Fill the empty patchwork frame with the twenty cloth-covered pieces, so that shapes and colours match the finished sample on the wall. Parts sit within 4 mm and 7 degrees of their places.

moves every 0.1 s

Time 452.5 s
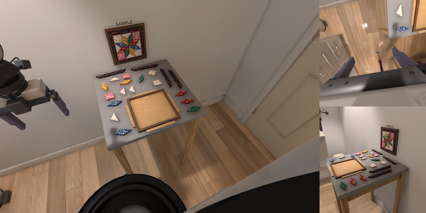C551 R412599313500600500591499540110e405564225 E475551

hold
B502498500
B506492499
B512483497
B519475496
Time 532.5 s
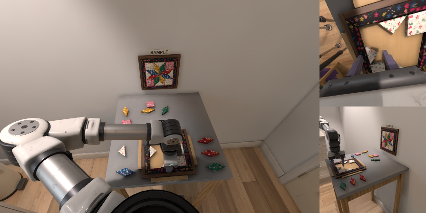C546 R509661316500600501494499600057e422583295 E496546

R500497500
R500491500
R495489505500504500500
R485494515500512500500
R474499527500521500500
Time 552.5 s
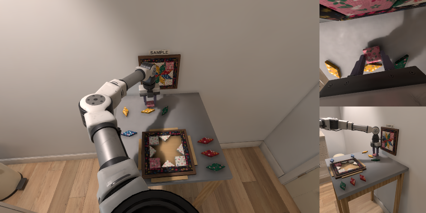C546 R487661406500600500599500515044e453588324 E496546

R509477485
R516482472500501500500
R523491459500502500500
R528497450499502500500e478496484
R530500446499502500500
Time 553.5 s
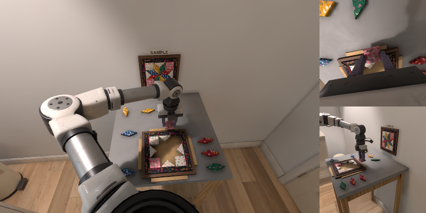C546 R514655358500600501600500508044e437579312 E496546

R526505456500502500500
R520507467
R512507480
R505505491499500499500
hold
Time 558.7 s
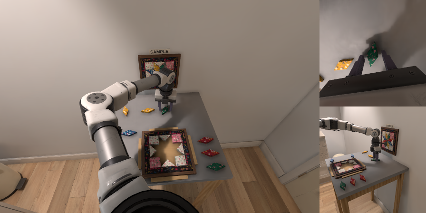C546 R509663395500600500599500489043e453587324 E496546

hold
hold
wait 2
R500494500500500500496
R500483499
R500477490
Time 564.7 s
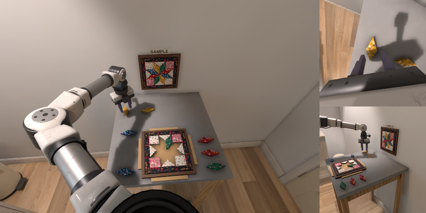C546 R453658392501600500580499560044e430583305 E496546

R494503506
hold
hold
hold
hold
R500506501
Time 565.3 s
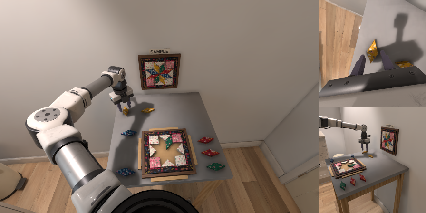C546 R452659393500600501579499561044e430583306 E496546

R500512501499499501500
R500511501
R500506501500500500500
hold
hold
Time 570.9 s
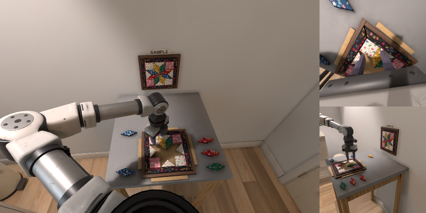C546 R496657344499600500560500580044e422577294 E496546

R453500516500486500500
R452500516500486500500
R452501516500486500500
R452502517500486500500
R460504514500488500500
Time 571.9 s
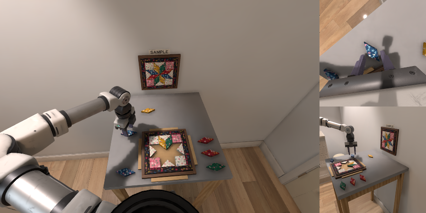C546 R462659356500600501530499595044e414578281 E496546

R500500500
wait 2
R500501500
R500506500500499501500
R500510501
R500509501
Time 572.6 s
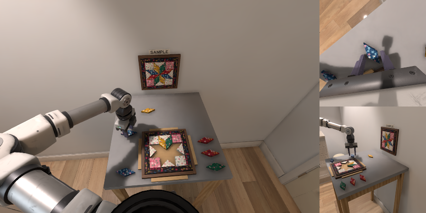C546 R462662356499600501529500596044e415579281 E496546

R499506500
hold
hold
hold
R500500500500500500484
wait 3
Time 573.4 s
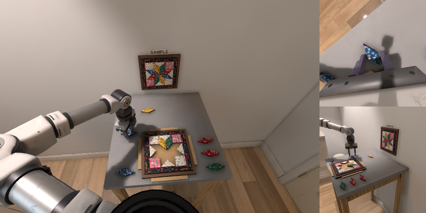C546 R462663356499600501529500596035e415579281 E496546

hold
hold
R501494500
R501483500500500500496
R508477496500502500500
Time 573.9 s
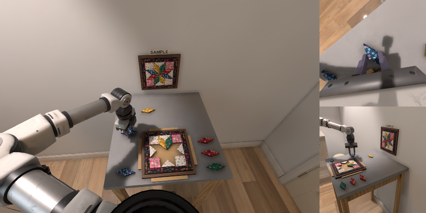C546 R462660356499600501529500596031e415578281 E496546

R520480490499504500500e501492501
R533487484499507500500
R543494479500509500500
R548499476500511500500
R550501476500511499500
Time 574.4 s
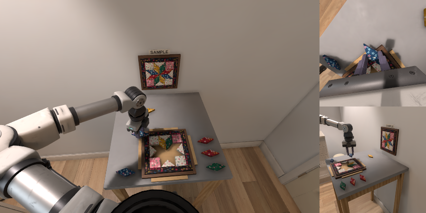C546 R480654347499600501542500591031e417574285 E496546

R551501476499511499500
R551500475499511500500
R550500475500511500500
R550501476500511499500
R545504478499509499500
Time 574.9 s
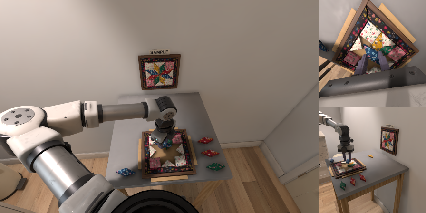C546 R507654333500600501560500580031e425575299 E496546

R536506483500507500500e519510526
R524507488500505500500
R513505494500503499500
R505503498
hold
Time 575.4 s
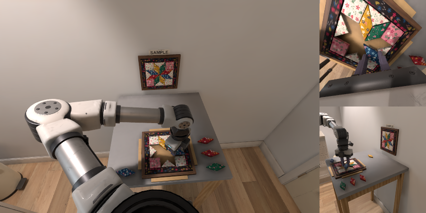C546 R519657327500600501566500575031e432579307 E496546

hold
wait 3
R499501500
R498503501
R498505501
R499506501
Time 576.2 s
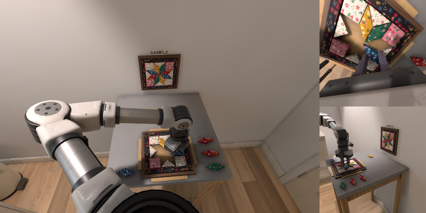C546 R518659328500600500566500575031e431579307 E496546

R500506500
R501505500
R502504499
hold
hold
hold
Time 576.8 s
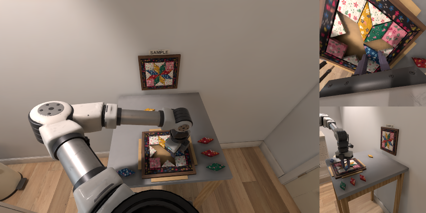C546 R518661327500600500566500575031e432580308 E496546

R500500500500500501513
hold
R500500500500500500500
hold
R500500500
hold
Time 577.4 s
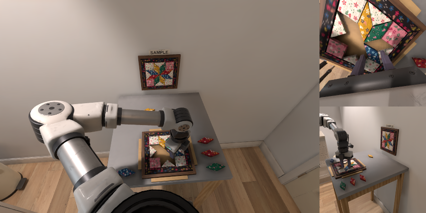C546 R518661327500600501566500575044e432580308 E496546

R500498500
R501492500
R506488500500499500500
R519491501500496500500
R535497501500493500500
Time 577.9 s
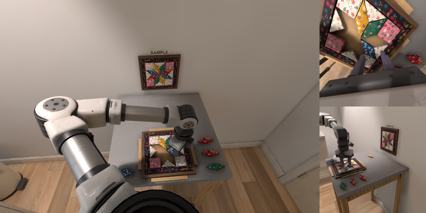C546 R524657328500600501563500578044e435579310 E496546

R549500501500491500500
R557501501500489500500
R560502501500488500500
R556503501500489500500
R542505501500492499500
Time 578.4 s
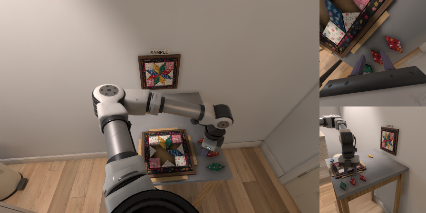C546 R553658327499600500547501589044e462583328 E496546

R526506501501495499500
R512503501
hold
R500500500
hold
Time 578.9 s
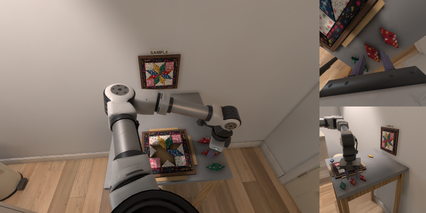C546 R558660327500600501544500590044e469584331 E496546

hold
R500507499
R501513498499501500500
R501511499
R501505500
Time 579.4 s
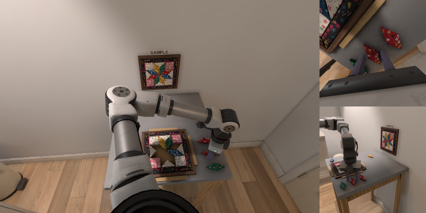C546 R558664327500600500545501589044e469586331 E496546

R500502500
hold
hold
hold
R500500500500500500483
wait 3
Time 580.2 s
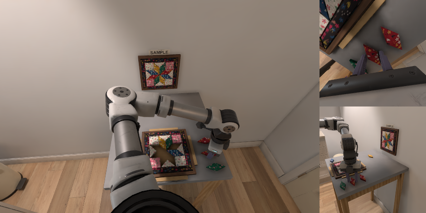C546 R558664327500600500545500589031e469587331 E496546

hold
hold
R499494500e496501499
R499483500500500500495
R491477502500497500500
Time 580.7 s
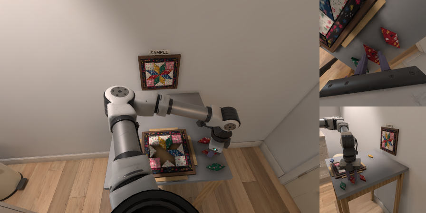C546 R558659327500600500544500590031e468586331 E496546

R477479504500491500500
R462487507500485500500
R450494510500481500500
R444499511500479500500
R442502511500479501500
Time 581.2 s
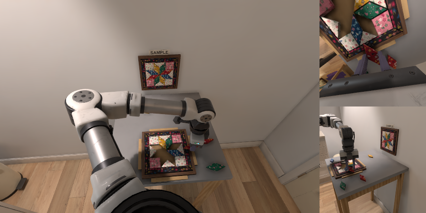C546 R534655332500600500514500599031e447581321 E496546

R448504510500481501500
R458507508500485501500
R472507506500490500500
R486506503500495500500
R495504501500498500500e498506497
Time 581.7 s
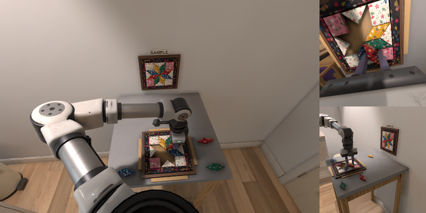C546 R518658336500600500494500600031e433581308 E496546

hold
hold
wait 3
R500501500
R500503500
R501504500
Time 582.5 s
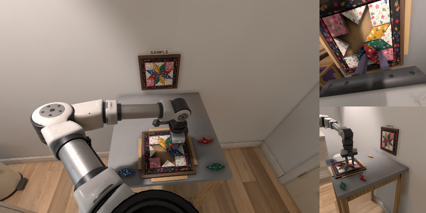C546 R518658336500600500494500600031e432582308 E496546

R501505500
R500505500
R500505500
hold
R500502500
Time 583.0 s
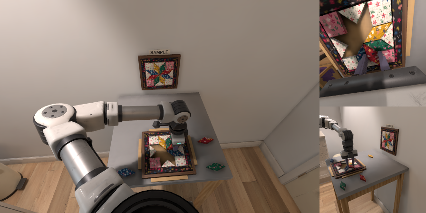C546 R518661336500600500494500600031e433583308 E496546

hold
R500500500
hold
R500500500500500500513
hold
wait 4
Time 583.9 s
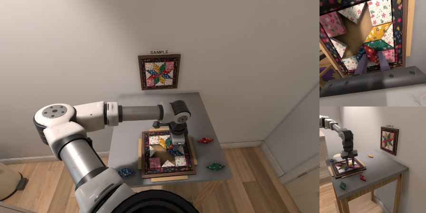C546 R518661336500600500494500600033e433584308 E496546

hold
hold
R500498500
R501492500
R505488501
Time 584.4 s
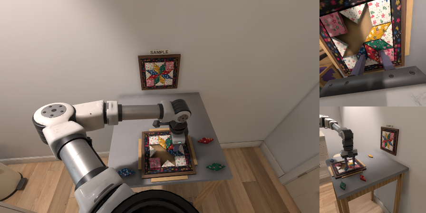C546 R518659336500600500494500600044e433583308 E496546

R518491504500504500500
R533497508500508500500
R546500511500512501500
R555501513500514500500
R559502513500514500500
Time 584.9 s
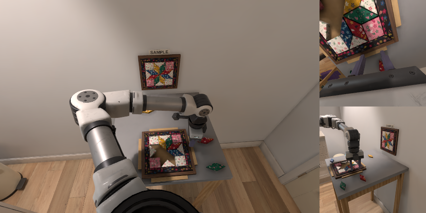C546 R540657340500600500513500599044e449583322 E496546

R556503513500513500500
R543504510501510499500
R528505507501507499500
R512504503
hold
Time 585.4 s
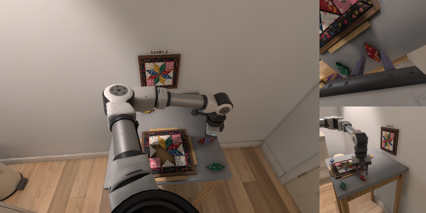C546 R557660344499600500526500597044e468585331 E496546

R500500500
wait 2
R500501500
R501506500
R501511499500501500500
R501510499
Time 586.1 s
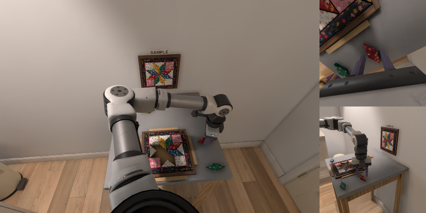C546 R557662344500600500526500596044e468586331 E496546

R500506500
hold
hold
hold
R500500500500500500483
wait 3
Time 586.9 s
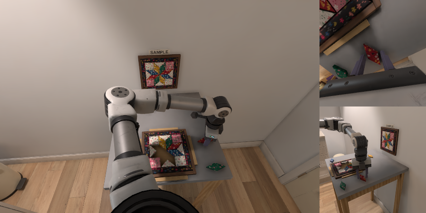C546 R557663344500600500527500596040e468587331 E496546

hold
hold
R500494500
R499483500500500500495e497496499
R490478497500498500500e488491496
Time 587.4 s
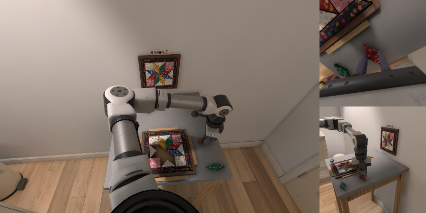C546 R557660344500600500527500596031e468586331 E496546

R474481491500496500500e474490491
R458487486500493500500
R445494483500491500500
R438499480499490500500
R436500479499489500500
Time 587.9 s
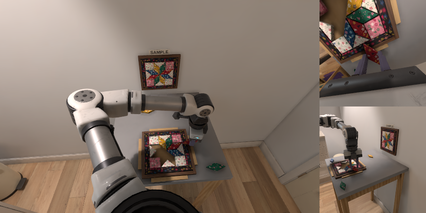C546 R534654337500600501514499599031e445581319 E496546

R436501479499489501500
R436502479499490501500
R443504481499491501500
R454507485499492500500e469502454
R469507490500495500500
